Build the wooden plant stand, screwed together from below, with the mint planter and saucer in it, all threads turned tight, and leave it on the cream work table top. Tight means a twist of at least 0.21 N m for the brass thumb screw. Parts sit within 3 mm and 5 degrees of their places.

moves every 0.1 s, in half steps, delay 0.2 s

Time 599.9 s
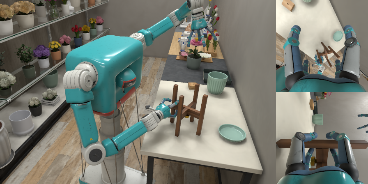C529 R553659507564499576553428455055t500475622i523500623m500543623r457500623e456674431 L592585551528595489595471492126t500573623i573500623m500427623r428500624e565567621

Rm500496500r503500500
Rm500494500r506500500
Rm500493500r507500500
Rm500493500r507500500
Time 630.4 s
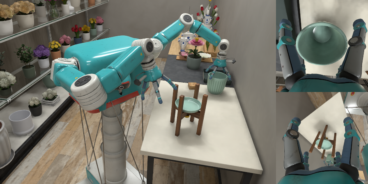C529 R527615461536593500499501600126t500428623i573500623m500573623r427500623e464586407 L643658596500600500565500424126t500589614i589500614m500411614r408500612e580573616

hold
hold
Lt500493505i490500506m500510506r506500504
Lt500479509i479500509m500521509r524500511
hold
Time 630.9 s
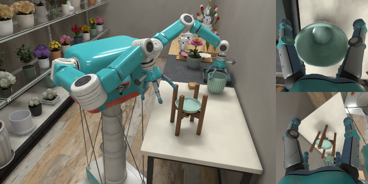C529 R527615461536593500499501600126t500428623i573500623m500573623r427500623e464586407 L643659596500600500565500424126t500589614i589500614m500411614r408500612e580573616

Li487500504m500513504
Lm500508501r506500500
Lt500498501i499500501m500506501r505500500
Lt500503501m500501500r505500500
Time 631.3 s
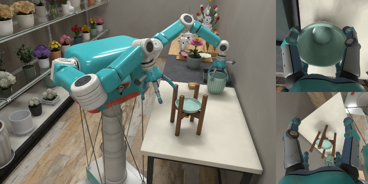C529 R527615461536593500499501600126t500428623i573500623m500573623r427500623e464586407 L643659596500600500565500424125t500569623i570500622m500431623r431500623e580573616

Lt500497502i490500503m500508502r507500502
Lt500485503i473500504m500523503r520500503
Lt500474503i460500502m500537501r535500502
Lt500473503i457500501m500542500r540500501
L498494501r540500500
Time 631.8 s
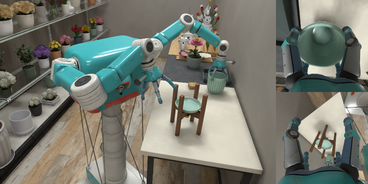C529 R527615461536593500499501600126t500428623i573500623m500573623r427500623e464586407 L643659597500600500565500424120t500567624i568500623m500434623r435500623e580573616

L498490501
L499474498
L496454491502502499500
L491442472502504499500
L484436455502508499500
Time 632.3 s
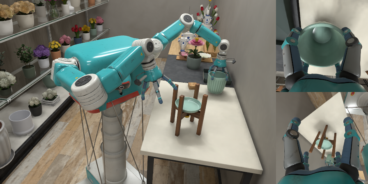C529 R528615461536593500499501600126t500428623i573500623m500573623r427500623e464586407 L643657596500600500565500424119t500567624i567500623m500435623r435500623e580573616

L482436438502510499500
L475440425503512501500e499502503
L474442419503514501500
L475442420502514499500
